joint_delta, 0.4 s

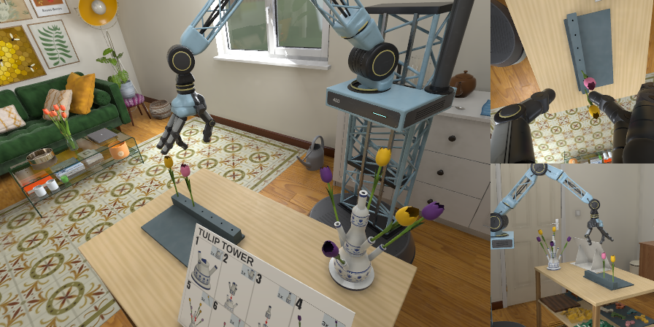R joints 17 36 5 94 0 47 -16, 768 -152 337, 6 3 -100, 100 5 7, 61, tips 0 -44 176, 30 122 160, 0 41 178, -30 119 162. Torso joints 571. Base. Camera 998 709 776, -37 -76 -54, -86 50 -11

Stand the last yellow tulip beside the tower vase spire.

R530599491341493570462501t500500500i500503497m500500500r500506495 B500500500
